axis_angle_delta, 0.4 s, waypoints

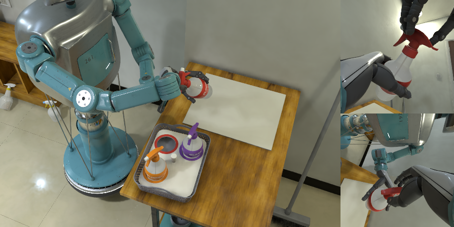R 543 -4 1180, 26 65 -71, -90 43 7, 44, tips 15 17 125, 22 76 126, 4 76 125. L 589 72 1094, 98 -7 -20, -19 -69 -70, 80, tips 15 1 126, 21 -100 126, 4 -89 127. Base. Camera 1012 -842 2151, -33 55 -77, 85 52 0

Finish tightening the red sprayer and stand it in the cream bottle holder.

right position: 0.3 0.7 -0.6; rotation: 0.28 0.66 -0.70 7.3; gripper: 4.3; thumb: 0.0 0.0 0.0; index: 0.0 -0.1 0.0; middle: 0.0 -0.1 0.0
left position: 0.0 0.0 0.0; gripper: 6.5; thumb: 0.0 -2.1 0.2; index: -0.1 1.2 0.2; middle: 0.1 0.8 -0.1
base: 0.1 0.0 0.0
